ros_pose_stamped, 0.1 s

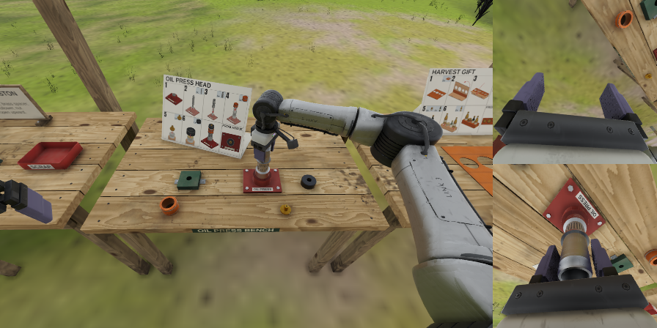R 573 -403 945, 0 0 -100, -32 95 0, 51. L 552 160 1127, 7 -8 -99, -7 -99 8, 94. Base. Head -38 47. Camera 223 -49 1408, 54 -42 -73, -62 -79 0
right_pose: {position: {x: 0.5729, y: -0.4031, z: 0.9455}, orientation: {x: 0.163, y: -0.987, z: 0.000, w: 0.000}}
right_gripper: {position: 0.0514}
left_pose: {position: {x: 0.5523, y: 0.1598, z: 1.1268}, orientation: {x: 0.998, y: -0.032, z: 0.037, w: 0.039}}
left_gripper: {position: 0.0940}
base: {forward: 0.0000, left: 0.0000, turn_left: 0.000}
head: {pan: -0.666, tilt: 0.815}

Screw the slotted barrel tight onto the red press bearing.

right_pose: {position: {x: 0.5730, y: -0.4031, z: 0.9455}, orientation: {x: 0.162, y: -0.987, z: 0.000, w: 0.000}}
right_gripper: {position: 0.0114}
base: {forward: -0.0001, left: 0.0000, turn_left: 0.000}
